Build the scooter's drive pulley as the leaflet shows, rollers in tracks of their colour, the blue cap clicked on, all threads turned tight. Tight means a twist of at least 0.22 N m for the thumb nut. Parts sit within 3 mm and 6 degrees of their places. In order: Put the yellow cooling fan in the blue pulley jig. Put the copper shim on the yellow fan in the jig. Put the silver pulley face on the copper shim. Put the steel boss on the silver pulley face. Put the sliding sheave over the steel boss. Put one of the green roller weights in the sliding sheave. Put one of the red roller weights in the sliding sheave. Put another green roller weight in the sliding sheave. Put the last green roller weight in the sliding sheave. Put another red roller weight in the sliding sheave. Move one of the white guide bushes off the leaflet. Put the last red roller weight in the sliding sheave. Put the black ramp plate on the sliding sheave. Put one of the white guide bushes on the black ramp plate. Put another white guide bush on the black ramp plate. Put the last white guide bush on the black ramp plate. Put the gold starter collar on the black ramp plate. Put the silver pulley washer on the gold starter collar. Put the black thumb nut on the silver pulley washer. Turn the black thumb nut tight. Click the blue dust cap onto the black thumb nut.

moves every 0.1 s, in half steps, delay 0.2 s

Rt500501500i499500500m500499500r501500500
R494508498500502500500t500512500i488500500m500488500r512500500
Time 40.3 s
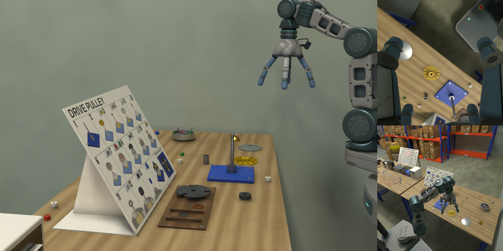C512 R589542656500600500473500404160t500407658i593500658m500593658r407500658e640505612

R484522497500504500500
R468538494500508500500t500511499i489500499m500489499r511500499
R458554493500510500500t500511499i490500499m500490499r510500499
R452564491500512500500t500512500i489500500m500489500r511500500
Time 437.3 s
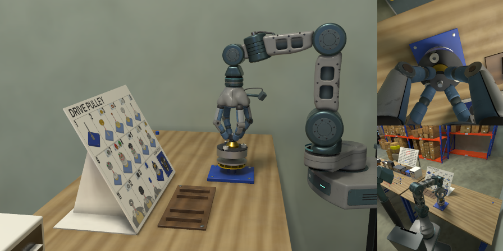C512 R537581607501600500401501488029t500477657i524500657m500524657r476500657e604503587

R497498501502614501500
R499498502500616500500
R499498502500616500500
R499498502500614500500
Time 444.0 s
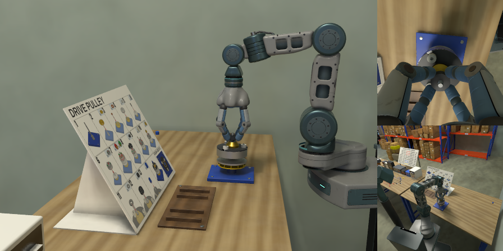C512 R536581607500600500551500414031t500476658i525500658m500526658r475500658e605502590

R500500500500616500500t500509496m500485494r511500495
R500500500502614501500
R498500499501614498500
R498500499501616498500
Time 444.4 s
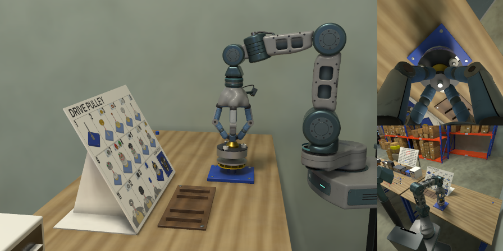C512 R537581607500600500470500405028t500477657i523500658m500524658r476500657e605502588

R500500500500616500500
R500500500502616501500
R500500500502614501500
R500500500500614500500
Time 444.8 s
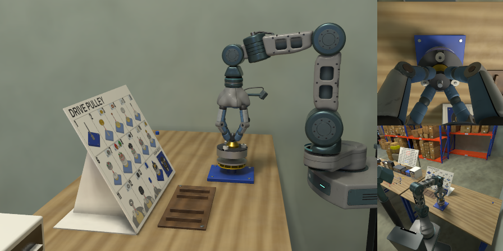C512 R537581607500600500409500458028t500476657i523500658m500524658r476500657e604502587

R500500500500616500500
R500500500501616498500
R500500500501614498500
R500500500500614500500
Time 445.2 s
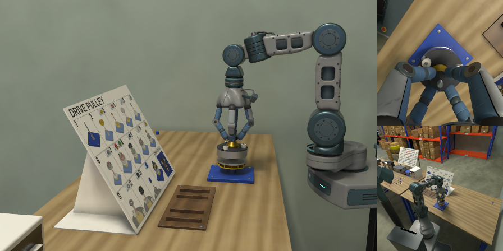C512 R537581607500600500408500539028t500476657i523500658m500524658r476500657e604503586

R500500500502616501500
R500500500502616501500
R500500500500614500500
R500500500500614500500
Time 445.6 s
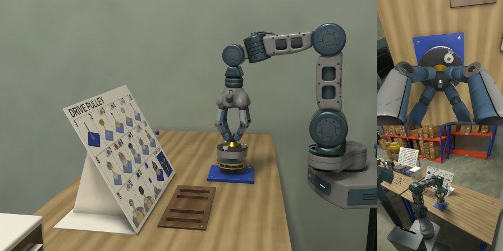C512 R537581607500600500467500594028t500477657i523500658m500524658r476500657e604503586

R500500500501616498500
R500500500501616498500
R500500500500614500500
R500500500502614501500
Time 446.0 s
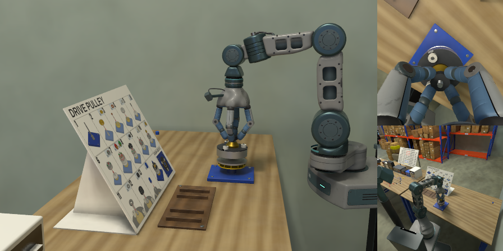C512 R537581607501600500548500588028t500477657i523500658m500524658r476500657e604503585

R500500500502612501500
R500500500500596500500
R500500500500574500500
R500500500500542500500
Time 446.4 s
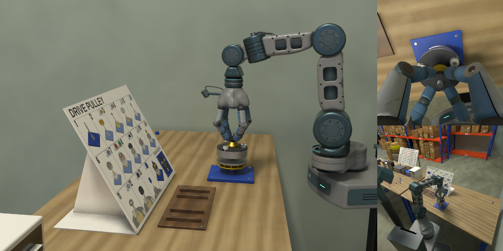C512 R537581607501600500597499526028t500477657i523500658m500524658r476500657e604503585

R500500500500516500500
hold
hold
Rt500506498i489500496m501489496r508500497
